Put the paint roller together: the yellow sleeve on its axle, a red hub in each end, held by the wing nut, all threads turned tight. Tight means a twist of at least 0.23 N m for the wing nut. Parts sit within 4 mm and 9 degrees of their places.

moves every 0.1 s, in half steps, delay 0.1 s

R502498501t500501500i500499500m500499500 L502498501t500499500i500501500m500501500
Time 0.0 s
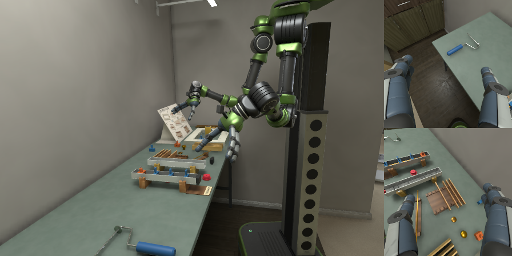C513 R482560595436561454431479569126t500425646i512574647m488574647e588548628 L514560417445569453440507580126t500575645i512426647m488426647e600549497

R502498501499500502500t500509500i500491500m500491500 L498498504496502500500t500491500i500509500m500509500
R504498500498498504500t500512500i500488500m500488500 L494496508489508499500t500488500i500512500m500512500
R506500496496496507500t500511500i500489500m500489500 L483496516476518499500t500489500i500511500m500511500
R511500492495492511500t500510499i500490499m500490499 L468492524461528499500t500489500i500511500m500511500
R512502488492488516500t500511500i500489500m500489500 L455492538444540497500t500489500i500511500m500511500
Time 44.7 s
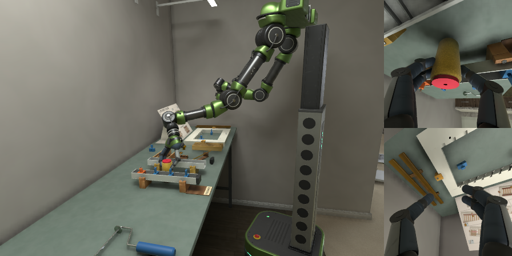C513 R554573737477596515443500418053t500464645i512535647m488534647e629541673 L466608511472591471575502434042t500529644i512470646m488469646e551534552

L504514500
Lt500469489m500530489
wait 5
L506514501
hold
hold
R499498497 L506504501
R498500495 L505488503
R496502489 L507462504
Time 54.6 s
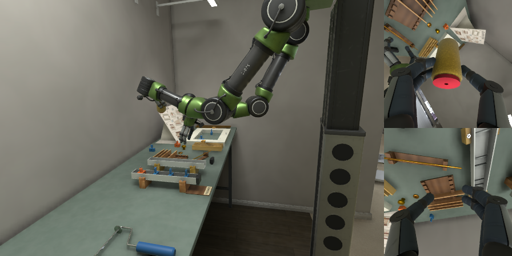C513 R488588553475596512457500410053t500464645i512535647m488534647e582542535 L455532552523559577458434563042t500530645i512471646m488470646e525533463

B482570512
B482569512
B483569512
B484568511
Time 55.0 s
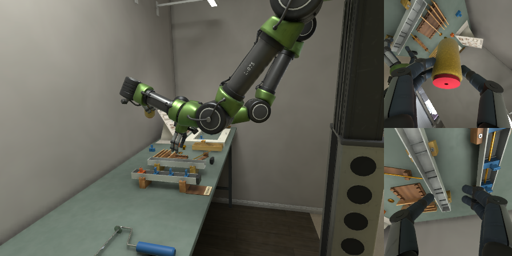C513 R479588517475596511460500408053t500464645i512535647m488534647e574542502 L446532515521559578456434561042t500530645i512471646m488470646e519533428

B484567511
B483565512
B484564511
B485562511
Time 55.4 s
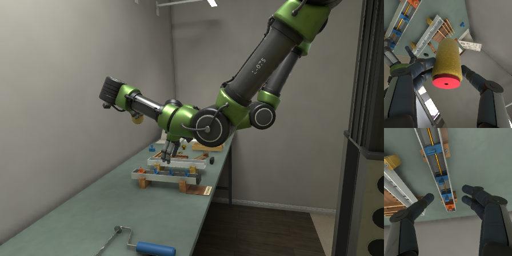C513 R471588483475596510463500407053t500464645i512535647m488534647e567542471 L439532480518559579454434560042t500530645i512471646m488470646e515533395

B486560511
B486558510
B487555509
B487552509
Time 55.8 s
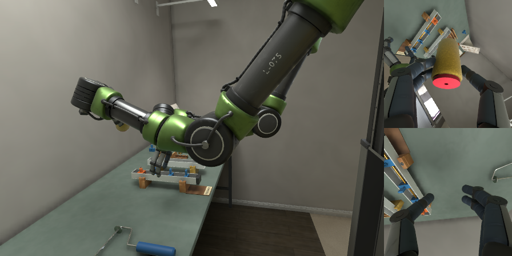C513 R465588452474596509466500406053t500464645i512535647m488534647e561542443 L433532449516559579452434559042t500530645i512471646m488470646e511533365

B487550509
B488548508
B489545507
B490541507
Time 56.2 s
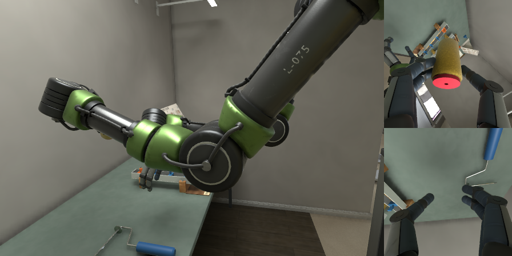C513 R461588423474596509469500405053t500464645i512535647m488534647e556542414 L429532418513559580451434557042t500530645i512471646m488470646e509533334

B491537506
B492534506
B493530505
B494526504
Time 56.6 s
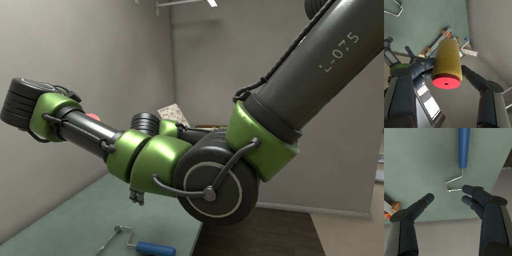C513 R459588407474596508471500404053t500464645i512535647m488534647e554542401 L427532401512559580450434556042t500530645i512471646m488470646e508533321

B495522503
B496518503
B497514503
B497510502
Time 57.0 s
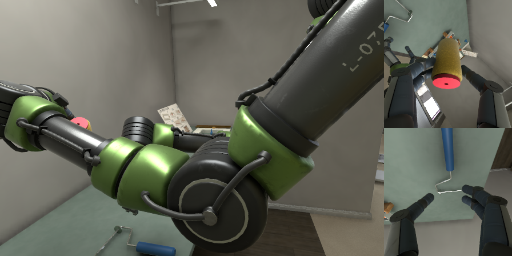C513 R457588396474596508471500404053t500464645i512535647m488534647e553542390 L426532390511559580449434556042t500530645i512471646m488470646e508533310

B498506501
hold
hold
hold
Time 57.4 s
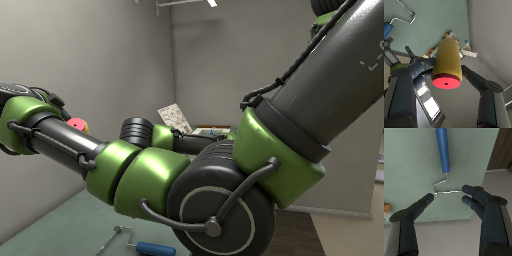C513 R457588394474596508472500404053t500464645i512535647m488534647e552542387 L426532388511559580449434556042t500530645i512471646m488470646e508533306

hold
hold
hold
hold
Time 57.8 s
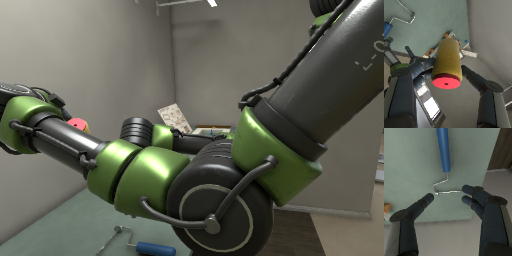C513 R457588394474596508472500404053t500464645i512535647m488534647e552542387 L426532388511559580449434556042t500530645i512471646m488470646e508533307

hold
hold
R506508501 L504498506
R512522499 L506498510
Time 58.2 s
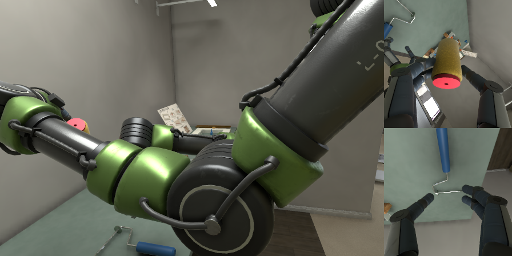C513 R457588394474596508472500404053t500464645i512535647m488534647e552542387 L426532388511559580449434556042t500530645i512471646m488470646e508533306

R521546497 L510496520501498503500
R529568496 L515496529
R533582496 L517496537503498504500
R535586497 L518496540
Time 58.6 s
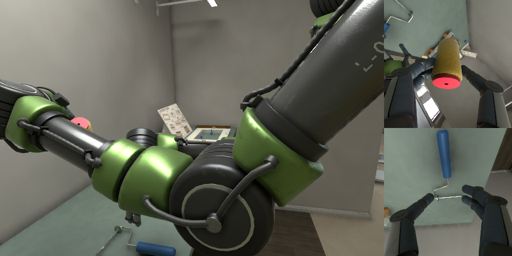C513 R461598393474596508472500404053t500464645i512535647m488534647e556544387 L427532392510559580449434555042t500530645i512471646m488470646e509533308

R530572499 L513496533501498503500
R521552499 L510496525501498503500
R514530498
hold
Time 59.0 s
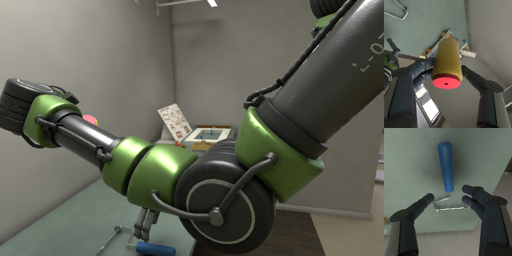C513 R465608393474596508472500404053t500464645i512535647m488534647e559545388 L428532397508559581450433554042t500530645i512471646m488470646e510534310

hold
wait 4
R500498500
hold
hold
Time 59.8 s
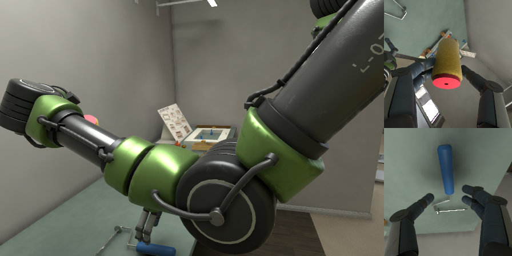C513 R465609393474596508472500404053t500464645i512535647m488534647e559545388 L428532397508558581450432554042t500530645i512471646m488470646e510534310

hold
R497508501
R492518503
R487534505
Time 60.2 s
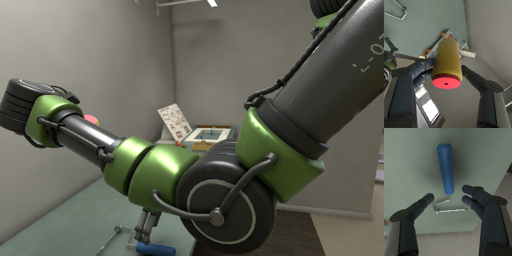C513 R464609393474596508472500404053t500464645i512535647m488534647e559545388 L428532397508558581450432554042t500530645i512471646m488470646e510534310

R481546506
R481554506
R482552505
R489546504
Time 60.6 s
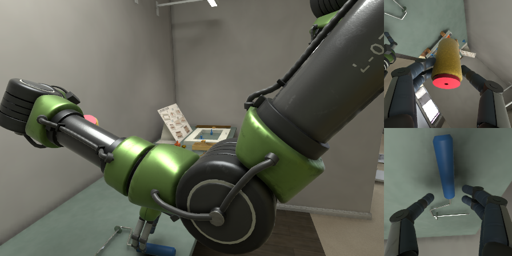C513 R461617394474596508472500404053t500464645i512535647m488534647e555543387 L428532397508558581450432554042t500530645i512471646m488470646e510534310

R492536503
R497522501499498502500
R499510502
hold
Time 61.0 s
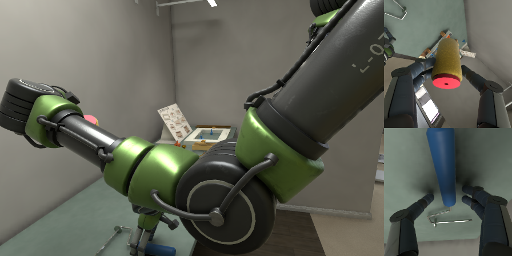C513 R459623394473596508472500404053t500464645i512535647m488534647e551541387 L428532397508558581450432554042t500530645i512471646m488470646e510534310

hold
hold
Rt500504500i500496500m500495500
Rt500505500i500495500
Rt500505500i500495500m500495500
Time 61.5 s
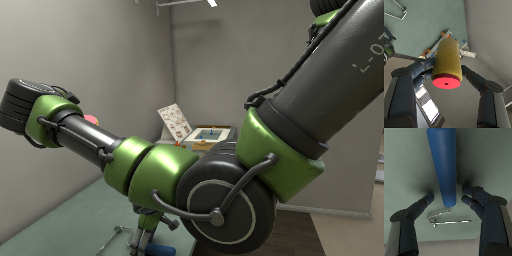C513 R459623395473596507472500404049t500466645i512533647m488532647e551541387 L428532397508558581450432554042t500530645i512471646m488470646e510534310

R503498499t500505500i500495500m500494500
Rt500505500i500495500m500494500
Rt500505500i500494500m500494500
Rt500505500i500494500m500494500
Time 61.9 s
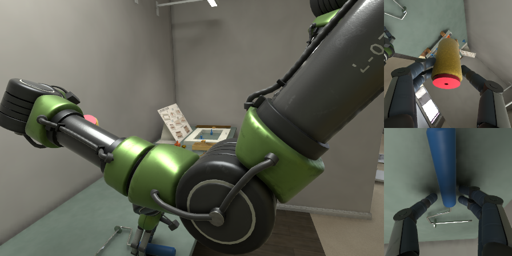C513 R459623394473596507472500404038t500471645i512528647m488526647e551541387 L428532397508558581450432554042t500530645i512471646m488470646e510534310

Rt500505500i500494500m500494500
Rt500505500i500494500m500494500
Rt500505500i500494500m500494500
Rt500502500i500494500m500499500
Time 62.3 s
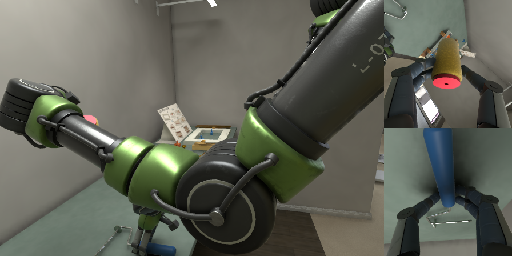C513 R459623394473596507472500404027t500477645i512521647m488520647e551541387 L428532397508558581450432554042t500530645i512471646m488470646e510534310

Rt500501500i500499500m500498499
Rt500513495i500490496m500489496
Rt500526488i500481492m500479491
R502496501t500534482i500474488m500472488
R502486501t500532483m500473488 L506496501
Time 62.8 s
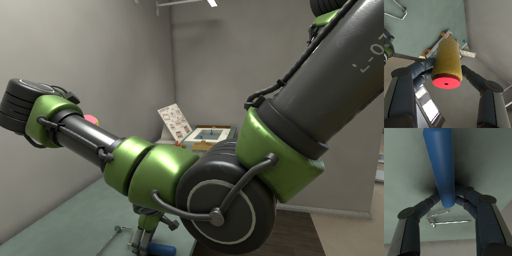C513 R459623394473596507472500404023t500479645i512519647m488519647e551541387 L428532397508558581450432554042t500530645i512471646m488470646e510534310

R503474499i500474488 L510496503
R503450499 L515496505
R502424501 L522494509
R502400505 L530492512
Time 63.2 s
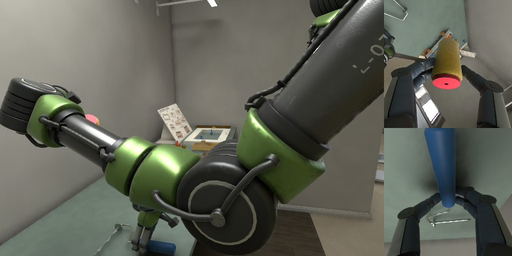C513 R459620394473596507472500404022t500480644i512519646m488519646e552542387 L429532397508558581450432554042t500530645i512471646m488470646e511534310

R505384509 L537490516
R505372516499500502500 L544488519
R506370525495500506500 L551486523
R507392539486496515500 L557486526
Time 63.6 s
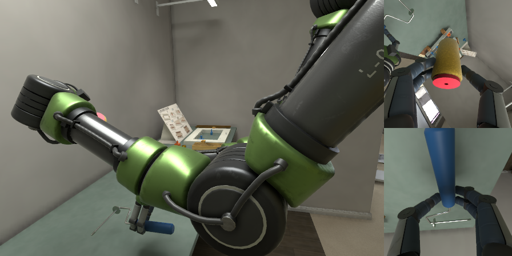C513 R459602396473596507473499404022t500480644i512519646m488519646e555544388 L434531400508559581450432554042t500530645i512471646m488470646e514536310

R511420550477494524500 L560486527500502500500
R512450557472492531500 L557488528
R514470558468490533500 L553490528
R512480557467490535500 L540498527
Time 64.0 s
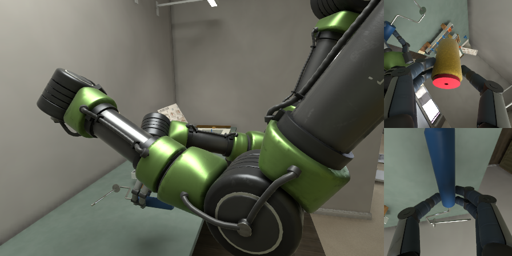C513 R460588402463593496476486404022t500480644i512519646m488519646e563547392 L443529404508559581450432554042t500530645i512471646m488470646e519538311

R513486555467490535500 L531502524
R511488554467490535500 L520508523
R511488554466492537500 L514514522
R511488554466492537500t500530485 L506516521
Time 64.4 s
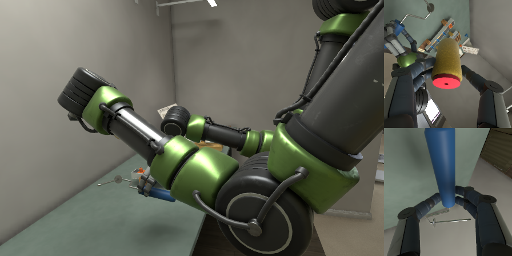C513 R462585411447582477486465407022t500480644i512519646m488519646e573550397 L448529408508559581450432554042t500530645i512471646m488470646e522540312

R511488554466492537500 L501518521
R509488554467490535500 L497518519
R509490554467490535500 L497520519
R508490555467490535500 L496518518
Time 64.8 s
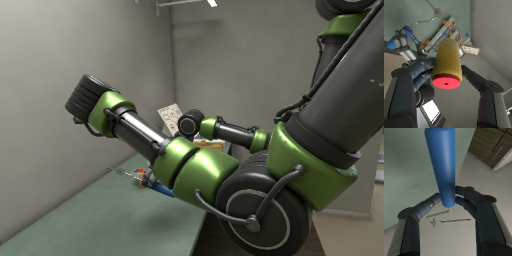C513 R463583420434563460500446416022t500480644i512519646m488519646e580551398 L449532412509559581450433554042t500530645i512471646m488470646e522539313

R510490556467492535500 L495518515
R510490552470494534500 L497512512
R509490545473494532500 L499508506
R507492535480496523500 L499502502
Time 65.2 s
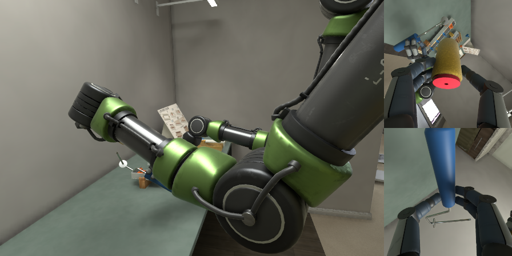C513 R464582428427541446515433428022t500480644i512519646m488519646e581551401 L448535415509559581450433554042t500530645i512471646m488470646e521539315

R504492524486496515500
R503494513493498510500
hold
hold
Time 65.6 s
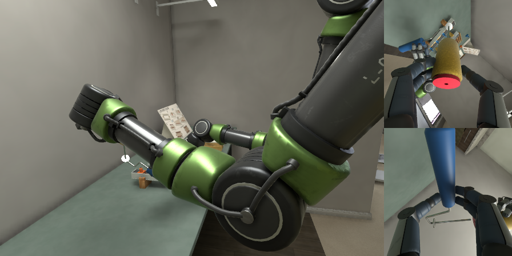C513 R464580433424528441525428435022t500480644i512519646m488519646e581550403 L447536416509559581450433554042t500530645i512471646m488470646e521538315

Ri500473487m500472487
hold
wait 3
R501498494 L502498496
hold
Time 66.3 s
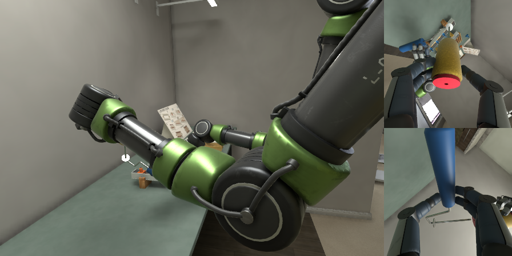C513 R464580433424527441525428435022t500480644i512519646m488519646e581550403 L447536416509559581450433554042t500530645i512471646m488470646e521538315

hold
hold
L502498496
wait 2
L498502495503502499500
L494506495
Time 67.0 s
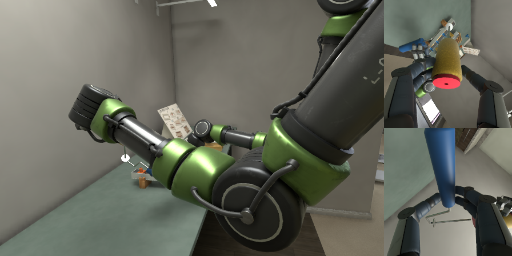C513 R464580433424527441525428435022t500480644i512519646m488519646e581550403 L447536415509559581450433554042t500530645i512471646m488470646e521538315

L493508496503502499500
L494508499503502499500
L496508503
L498508504
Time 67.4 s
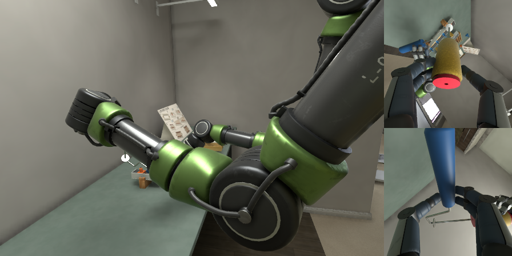C513 R464580433424527441525428435022t500480644i512519646m488519646e581550403 L446537415510557581450432554042t500530645i512471646m488470646e520538315

L499506506
L499508506
L499506506
L499506506
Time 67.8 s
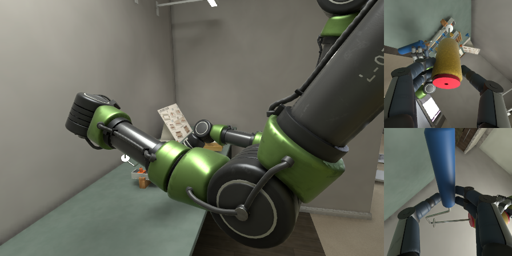C513 R464580433424527441525428435022t500480644i512519646m488519646e581550403 L445539416510557581450432554042t500530645i512471646m488470646e519538315

hold
hold
hold
hold
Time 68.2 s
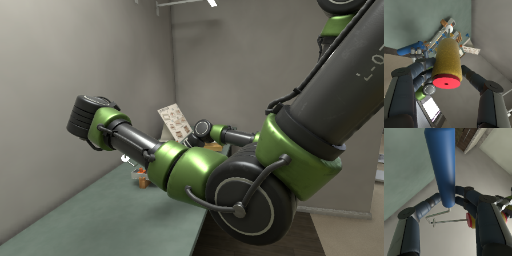C513 R464580433424527441525428435022t500480644i512519646m488519646e581550403 L445540418510557581450432554042t500530645i512471646m488470646e519537316

Rt500529486 L501498498
L497498501
L496500503
L496502505
L497504501
L502506496
